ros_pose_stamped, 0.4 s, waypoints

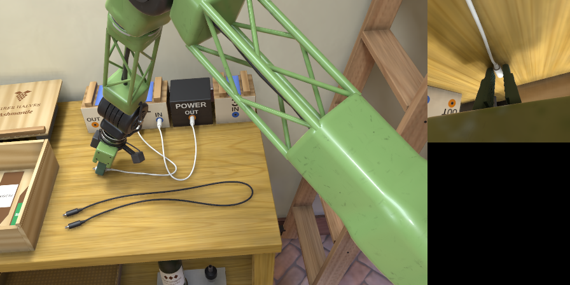R 989 92 852, 35 28 -90, -62 78 0, 17. Base. Camera 141 390 1697, 57 -47 -68, -67 -74 -5
pose: {position: {x: 0.9889, y: 0.0918, z: 0.8522}, orientation: {x: -0.322, y: 0.919, z: 0.075, w: 0.214}}
gripper: {position: 0.0174}
base: {forward: 0.0000, left: 0.0000, turn_left: 0.000}

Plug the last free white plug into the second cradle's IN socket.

pose: {position: {x: 0.9890, y: 0.0919, z: 0.8520}, orientation: {x: -0.322, y: 0.919, z: 0.076, w: 0.214}}
gripper: {position: 0.0005}
